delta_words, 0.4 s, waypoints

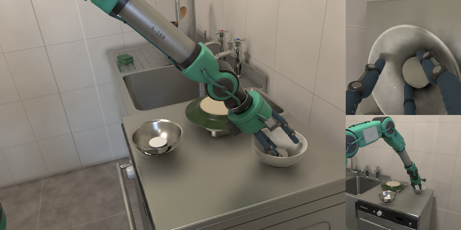R 264 549 723, 60 80 7, -31 31 -90, 64. Camera 1519, -5 49 87, 100 9 0

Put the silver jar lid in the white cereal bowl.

R down 1 tipaway 0 open 15
